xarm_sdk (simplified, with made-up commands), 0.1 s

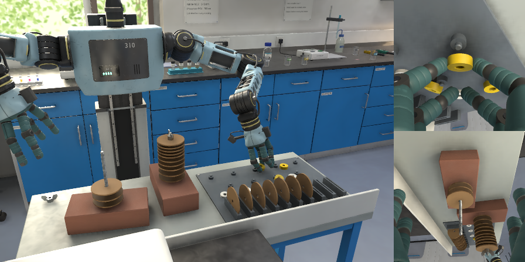R 522 -230 224, 7 37 -93, -99 17 0, 112, tips 19 -66 131, 19 66 131, -19 66 131, -19 -66 131. L 469 404 30, 26 31 -91, -77 64 0, 22, tips 18 20 131, 19 -19 131, -19 -8 129, -19 10 129. Base. Camera 1255 -88 534, -87 28 -39, 31 95 0
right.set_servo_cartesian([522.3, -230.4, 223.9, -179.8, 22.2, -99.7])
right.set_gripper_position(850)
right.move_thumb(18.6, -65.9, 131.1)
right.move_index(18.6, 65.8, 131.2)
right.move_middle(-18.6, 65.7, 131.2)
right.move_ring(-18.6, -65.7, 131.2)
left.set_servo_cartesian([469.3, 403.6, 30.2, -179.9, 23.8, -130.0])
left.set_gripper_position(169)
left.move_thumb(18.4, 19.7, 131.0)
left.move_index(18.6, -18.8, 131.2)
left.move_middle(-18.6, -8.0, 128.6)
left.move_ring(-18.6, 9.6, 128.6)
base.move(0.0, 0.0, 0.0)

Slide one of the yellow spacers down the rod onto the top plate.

right.set_servo_cartesian([522.2, -230.6, 223.9, -179.8, 22.1, -99.7])
right.move_thumb(18.6, -65.8, 131.2)
right.move_index(18.6, 65.7, 131.2)
left.set_servo_cartesian([467.8, 391.3, 79.9, -179.6, 23.9, -131.1])
left.set_gripper_position(56)
left.move_thumb(18.4, 13.7, 129.0)
left.move_index(18.6, -9.0, 128.2)
left.move_middle(-18.6, -7.1, 128.1)
left.move_ring(-18.6, 8.1, 127.6)
base.move(0.1, 0.0, 0.0)
